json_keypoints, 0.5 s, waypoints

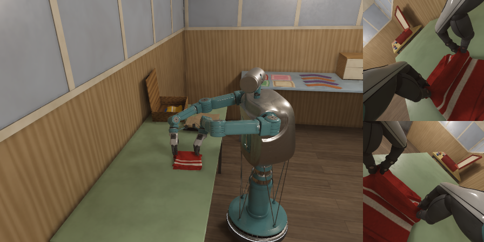R 622 12 70, -3 1 -100, 21 98 0, 0, tips 13 36 124, 22 47 125, 6 52 124. L 479 48 77, 3 -1 -100, -47 -88 -1, 0, tips 14 -36 125, 21 -49 125, 7 -50 125. Base. Camera 671 1556 1040, -6 -90 -43, -100 8 -3
{"right": {"points": [625.4, 11.6, 189.5, 619.7, 2.4, 69.6, 623.9, 22.0, 69.6], "thumb": [13.1, 35.9, 124.0], "index": [21.8, 47.3, 124.6], "middle": [6.4, 52.2, 124.2]}, "left": {"points": [475.0, 49.7, 196.9, 474.3, 39.6, 76.9, 483.6, 57.3, 77.0], "thumb": [14.4, -36.1, 124.8], "index": [21.4, -48.8, 125.2], "middle": [6.9, -49.6, 125.0]}, "base": [0.0, 0.0, 0.000]}

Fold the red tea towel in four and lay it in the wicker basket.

{"right": {"points": [625.3, 12.7, 175.5, 619.6, 3.6, 55.6, 623.8, 23.1, 55.6], "thumb": [19.6, 73.7, 105.0], "index": [17.0, 22.7, 109.8], "middle": [4.7, 41.7, 119.2]}, "left": {"points": [474.2, 50.1, 186.4, 473.4, 39.9, 66.4, 482.8, 57.6, 66.5], "thumb": [20.3, -76.0, 103.4], "index": [17.7, -22.5, 110.1], "middle": [5.5, -37.9, 117.6]}, "base": [0.0, 0.1, 0.000]}
